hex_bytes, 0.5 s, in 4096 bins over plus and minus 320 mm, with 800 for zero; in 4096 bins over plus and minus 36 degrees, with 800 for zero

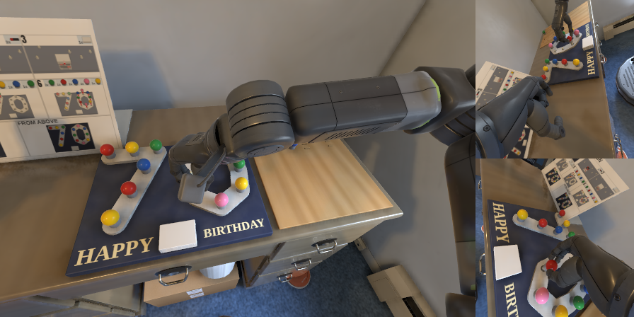R -62 335 222, 0 100 1, -86 0 51, 19, tips 15 30 124, 24 62 125, 6 64 125, -10 43 56, -22 42 51. L -408 259 118, 0 100 0, -74 0 -68, 32, tips 16 -15 108, 16 -79 109, 6 -44 74, -10 -40 66, -21 -39 59. Base. Head -15 33. Camera 411, 6 75 66, 100 -8 0

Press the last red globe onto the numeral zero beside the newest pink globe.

8027FF869800800800F698058078008007F87FF7FF7F9800800800800800800800800800800800800800AB3800800800800800800800800800800800800800800800800800800800800
